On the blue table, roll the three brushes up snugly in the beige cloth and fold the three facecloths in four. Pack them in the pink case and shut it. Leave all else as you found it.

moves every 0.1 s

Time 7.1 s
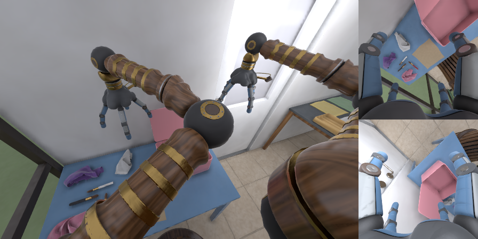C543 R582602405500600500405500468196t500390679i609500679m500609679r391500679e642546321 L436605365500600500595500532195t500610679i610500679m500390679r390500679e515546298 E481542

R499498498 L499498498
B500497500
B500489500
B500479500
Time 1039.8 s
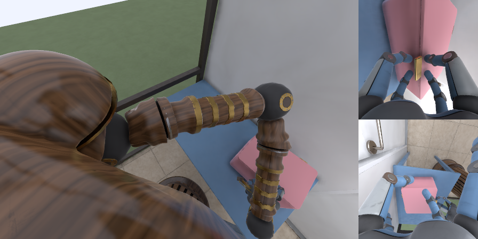C558 R692634227494600507400494506039t500471679i646500657m500529679r354500657e640555135 L608682268558563552486446583051t500535679i535500679m500465679r464502679e563568310 E535558

L497498500t500508500r497490499
L496496498t500505500r497490499
L494494495t500501500r498493499
L491493492e502499493
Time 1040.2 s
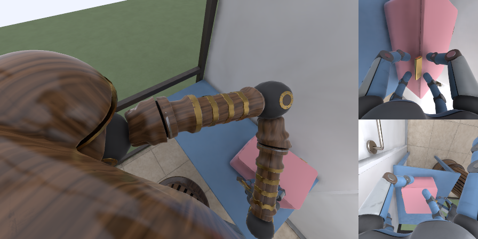C558 R692634227494600507400494506039t500471679i646500657m500529679r354500657e639555135 L606681267557565551487446583064t500543679i542500679m500459679r459493678e562567310 E535558

L488492490r499503500e503498490
L486490489r499507501
L486487489r499507501
L486482489
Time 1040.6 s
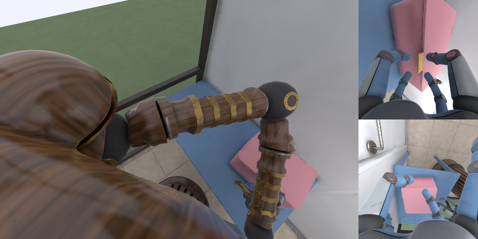C558 R692634227494600507400494506039t500471679i646500657m500529679r354500657e639555135 L601677262557565551487446583064t500542679i542500679m500458679r458498679e563565308 E535558

L488479490
L492485493
hold
hold
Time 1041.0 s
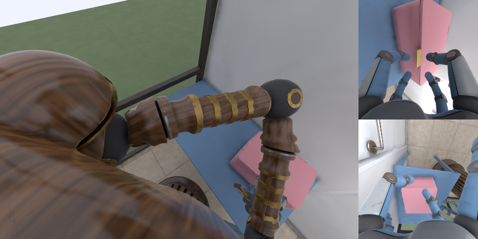C558 R692634227494600507400494506039t500471679i646500657m500529679r354500657e639555135 L598672259557565551487446583064t500542679i542500679m500458679r458500679e564563307 E535558

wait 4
L499499500
hold
hold
hold
Rt500494500m500506500 L491490510499500501500t500505500i505500500m500494500r495500500
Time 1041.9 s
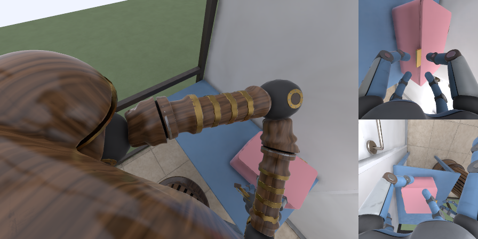C558 R692634227494600507400494506039t500471679i646500657m500529679r354500657e639555135 L598672259557565551487446583064t500542679i542500679m500458679r458500679e564563307 E535558

Rt500488500m500511500 L484482520497500503500t500511500i511500500m500489500r489500500e493483525
Rt500484500m500516500 L482480524496500504500t500515500i516500500m500484500r485500500
Rt500483500m500518500 L481480524497500504500t500516500i518500500m500483500r483500500
Rt500483500m500518500 L481480523497500504500t500517500i518500500m500482500r482500500e487478529
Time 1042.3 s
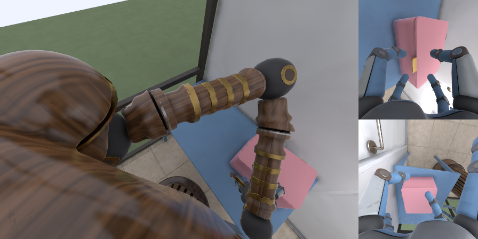C558 R692634227494600507400494506072t500454679i646500657m500545678r354500657e639555135 L591665269553570547490450586096t500558679i557500679m500443679r443500679e559555320 E535558

Rt500483500m500518500 L483480522497500504500t500517500i518500500m500482500r482500500
Rt500483500m500518500 L484483524497500504500t500517500i518500500m500482500r482500500
Rt500483500m500518500 L483487527497499504500t500517500i518500500m500482500r482500500
Rm500513500 L484489529497499504500t500515499i516500499m500484499r484500499
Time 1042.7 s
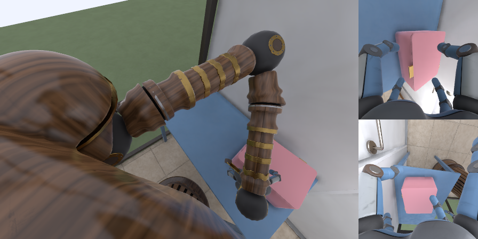C558 R692635227494600507400494506117t500431679i646500657m500567679r354500657e639555135 L584659280549576543493454588141t500581679i580500680m500420680r420500679e551546335 E535558

L485490530497500504500i510500499r490500499e475482533
L485491530496500504500t500504500r495500500e473481530
L484491529496500504500e471481530
L484491529497500504500
